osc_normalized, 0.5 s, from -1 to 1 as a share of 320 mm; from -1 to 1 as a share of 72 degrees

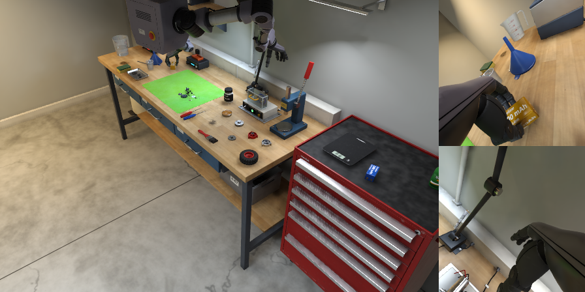R 487 -386 310, 0 0 -100, 100 0 0, 96, tips 15 -12 123, 26 105 124, 5 106 125, -16 106 122, -40 102 103. L 461 531 33, 0 0 -100, 59 -81 0, 35, tips 15 -19 124, 23 -70 125, 5 -69 125, -13 -68 122, -33 -70 110. Base. Camera -1053 -1469 1152, 56 56 -61, 69 -72 -3

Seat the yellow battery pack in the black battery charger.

[0.000, 0.000, 0.000, 0.000, 0.000, 0.000, -1.00, 0.000, 0.000, 0.000, 0.000, 0.000, 0.000, 0.000, 0.000, 0.000, 0.000, 0.000, 0.000, 0.000, 0.000, 0.000, 0.002, 0.001, 0.100, 0.000, 0.000, -0.038, 0.63, 0.006, -0.052, -0.017, -0.003, 0.035, -0.010, 0.000, 0.022, -0.005, 0.001, 0.004, -0.002, 0.000, 0.003, 0.000, 0.000, 0.000, 0.000]
